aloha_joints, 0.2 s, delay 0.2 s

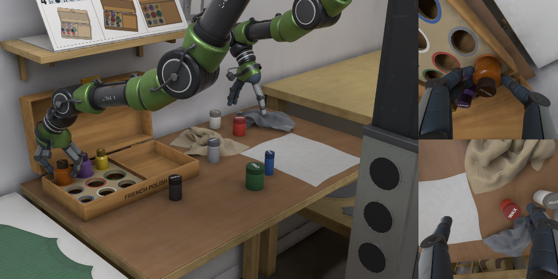R joints 0 39 37 0 -116 0, 600 -220 945, 0 0 -100, 100 0 0, 126, tips 0 -75 146, 12 74 147, -12 74 147. L joints 22 24 52 -6 -34 -147, 647 415 893, 19 -20 -96, 71 71 -1, 46, tips 0 31 145, 12 -32 147, -12 -31 147. Torso joints 816. Base. Camera -589 949 1527, 70 -60 -39, -64 -77 1
[0.380, 0.415, 0.913, -0.098, -0.598, -2.573, 0.36, 0.000, 0.031, 0.145, 0.012, -0.032, 0.147, -0.012, -0.031, 0.147, -0.001, 0.681, 0.642, 0.000, -2.021, 0.001, 1.00, 0.000, -0.075, 0.146, 0.012, 0.074, 0.147, -0.012, 0.074, 0.147, 0.816, 0.000, 0.000, 0.000]

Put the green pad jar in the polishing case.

[0.380, 0.406, 0.944, -0.094, -0.621, -2.577, 0.43, 0.000, 0.036, 0.145, 0.012, -0.035, 0.147, -0.012, -0.035, 0.147, -0.001, 0.681, 0.643, 0.000, -2.021, 0.001, 1.00, 0.000, -0.075, 0.146, 0.012, 0.074, 0.147, -0.012, 0.074, 0.147, 0.816, 0.000, 0.000, 0.000]
